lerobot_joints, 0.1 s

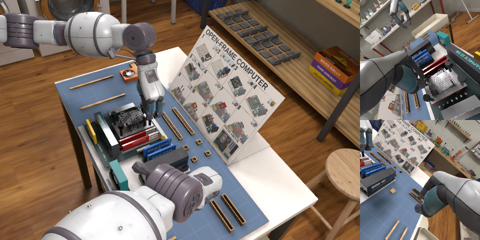R joints 138 69 -129 100 -93 36 -166, 751 -428 182, 0 0 -100, 95 32 0, 8, tips 21 38 153, 23 79 155, 8 55 93. L joints 80 22 -52 80 78 -76 -42, 781 -31 104, 1 0 -100, -8 100 0, 3, tips 27 -48 153, 34 -74 155, 9 -68 153. Torso joints 468. Camera 501 -738 926, 33 58 -75, 91 -41 8
{"right_j1.pos": 138.0, "right_j2.pos": 68.9, "right_j3.pos": -128.5, "right_j4.pos": 99.9, "right_j5.pos": -93.2, "right_j6.pos": 36.1, "right_j7.pos": -165.6, "right_grip.pos": 7, "right_thumb_x.pos": 21.4, "right_thumb_y.pos": 37.9, "right_thumb_z.pos": 152.9, "right_index_x.pos": 23.4, "right_index_y.pos": 78.7, "right_index_z.pos": 155.1, "right_middle_x.pos": 8.3, "right_middle_y.pos": 54.7, "right_middle_z.pos": 93.4, "left_j1.pos": 80.5, "left_j2.pos": 21.5, "left_j3.pos": -52.4, "left_j4.pos": 80.0, "left_j5.pos": 78.0, "left_j6.pos": -76.2, "left_j7.pos": -42.0, "left_grip.pos": 3, "left_thumb_x.pos": 27.3, "left_thumb_y.pos": -47.7, "left_thumb_z.pos": 152.5, "left_index_x.pos": 34.2, "left_index_y.pos": -74.3, "left_index_z.pos": 154.5, "left_middle_x.pos": 8.6, "left_middle_y.pos": -68.1, "left_middle_z.pos": 153.4, "t1.pos": 468.3}

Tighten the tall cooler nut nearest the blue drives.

{"right_j1.pos": 138.1, "right_j2.pos": 69.1, "right_j3.pos": -128.5, "right_j4.pos": 100.0, "right_j5.pos": -93.3, "right_j6.pos": 36.1, "right_j7.pos": -165.6, "right_grip.pos": 7, "right_thumb_x.pos": 21.2, "right_thumb_y.pos": 37.8, "right_thumb_z.pos": 152.8, "right_index_x.pos": 22.9, "right_index_y.pos": 78.6, "right_index_z.pos": 155.2, "right_middle_x.pos": 8.2, "right_middle_y.pos": 54.7, "right_middle_z.pos": 93.4, "left_j1.pos": 81.6, "left_j2.pos": 20.2, "left_j3.pos": -52.7, "left_j4.pos": 77.1, "left_j5.pos": 81.4, "left_j6.pos": -79.3, "left_j7.pos": -49.4, "left_grip.pos": 0, "left_thumb_x.pos": 20.2, "left_thumb_y.pos": -71.7, "left_thumb_z.pos": 141.5, "left_index_x.pos": 31.3, "left_index_y.pos": -59.7, "left_index_z.pos": 149.0, "left_middle_x.pos": 8.4, "left_middle_y.pos": -59.7, "left_middle_z.pos": 149.1, "t1.pos": 468.4}
